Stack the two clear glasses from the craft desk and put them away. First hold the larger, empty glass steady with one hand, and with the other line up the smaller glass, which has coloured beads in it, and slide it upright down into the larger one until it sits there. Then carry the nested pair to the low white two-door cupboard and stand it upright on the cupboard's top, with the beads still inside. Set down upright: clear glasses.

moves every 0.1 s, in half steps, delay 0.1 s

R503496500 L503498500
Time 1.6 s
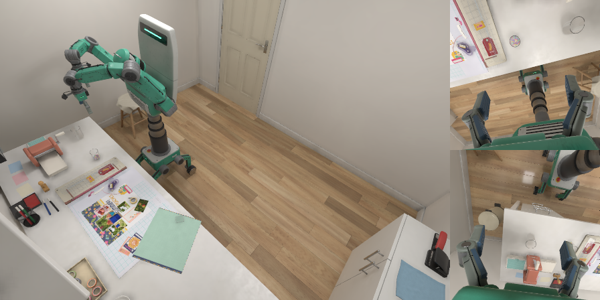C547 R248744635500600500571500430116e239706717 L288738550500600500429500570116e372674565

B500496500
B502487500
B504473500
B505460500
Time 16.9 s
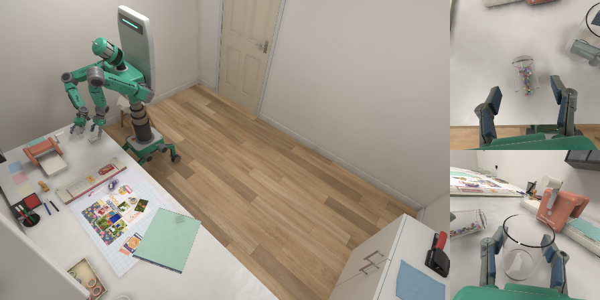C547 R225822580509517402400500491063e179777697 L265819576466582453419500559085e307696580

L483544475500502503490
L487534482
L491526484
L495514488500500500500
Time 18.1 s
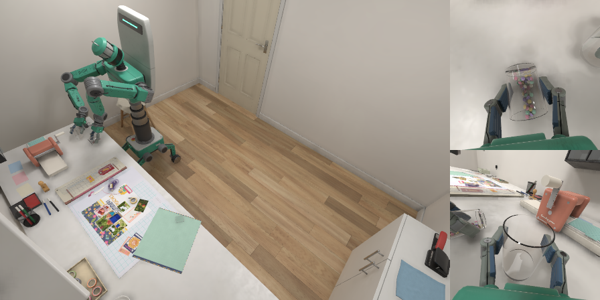C547 R225822580509518402400500491063e179777698 L260831569466582454420500559051e303709572

L503496500501500499500
L503492500510500493500
L504488502519500485500
L504484502523500481500
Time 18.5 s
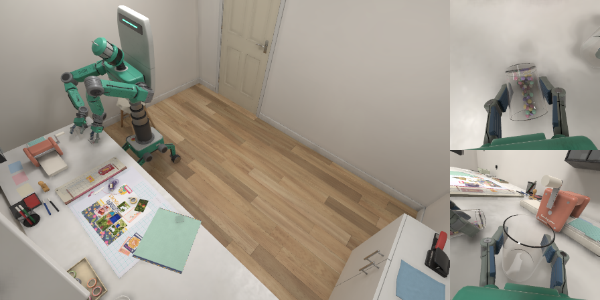C547 R225822580509517402400500491063e179777698 L260831569469585458420500559051e304708572

L504482504526500481500e503460538
L501480501528496483500e498464545
L496478498526490484500e511482509
L493476495526486484500
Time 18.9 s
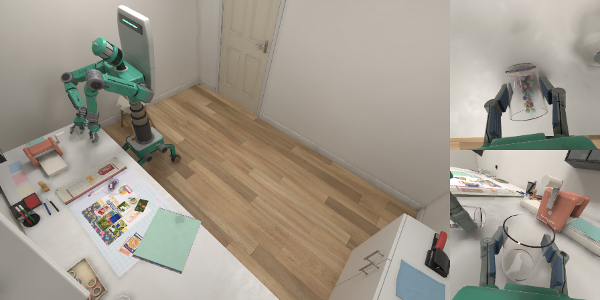C547 R225822580509517402400500491063e179777697 L260828569481595474418500558051e305700578

L496478493528484483500
L499480493530484483500
L499482493532484482500
L497484494530482486500
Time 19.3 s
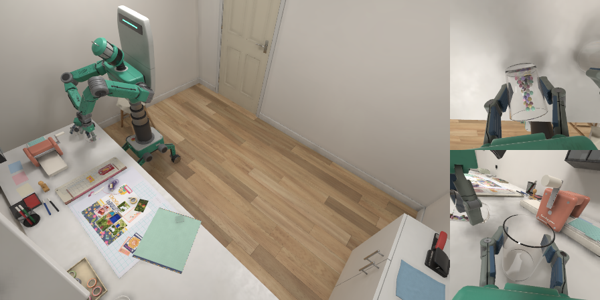C547 R225822580509518402400500491063e179777697 L258824568493599489413500549051e314703565

L497488494529478490500
L497490494529476493500
L498490491529474493500
L496492490527474494500
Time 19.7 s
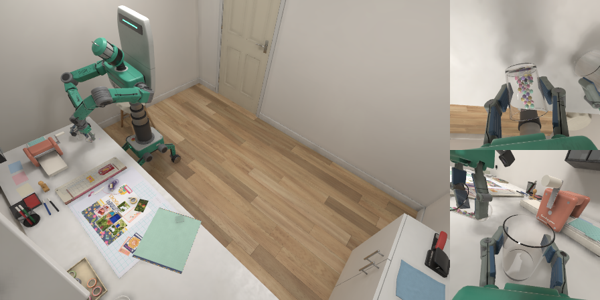C547 R225822580509518402400500491063e179777697 L257822566502599513406498533051e321712553

L495492491527474494500
L495492491527476494500
L496492490527476494500
L498494491527474494500
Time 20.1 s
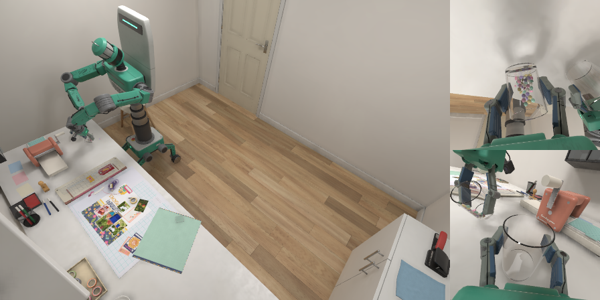C547 R225822580509518402400500491063e179777698 L256820564503594533401497515051e325721547

L498496491529474496500e517552474
L498498491527474500500e521552473
L499500490527472503500
L499502490524472505500
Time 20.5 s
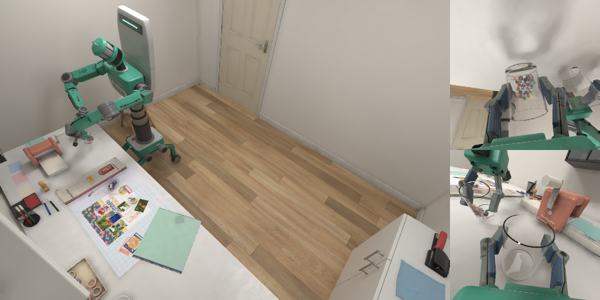C547 R225822580509518402400500491063e179777698 L255820562497586551400499496051e329729541

L499504490524472505500
L500504489524472508500
L500504489525472507500
L502504490525472507500
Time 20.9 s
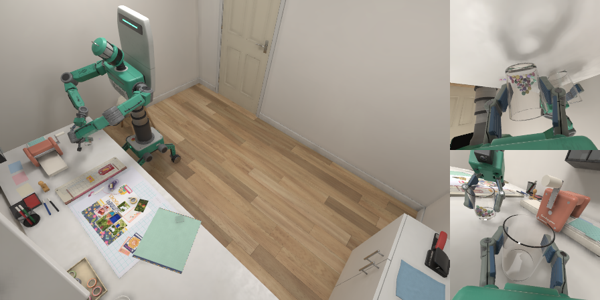C547 R225822580509518402400500491063e179777698 L255822559482575563403497476051e337737537

L499504490524470505500
L500504492522472507500
L500502492520476506500
L502500496514484503500
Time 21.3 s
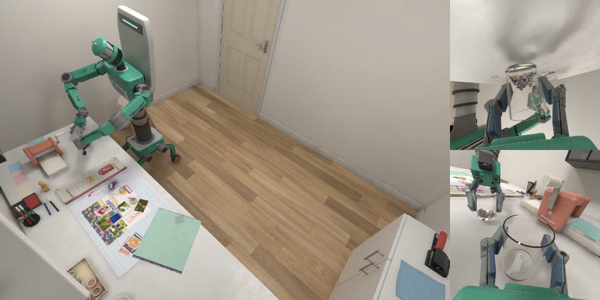C547 R225822579509518402400500491063e179777698 L255823557468565569409499458051e344744534

hold
hold
hold
hold
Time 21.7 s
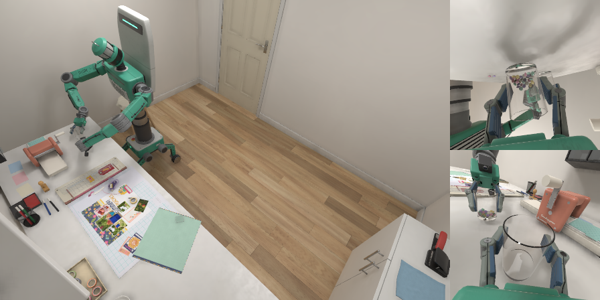C547 R225822579509518402400500491063e179777698 L255824556462560571412500452051e347747533

hold
L500496506
L498496507
hold
hold
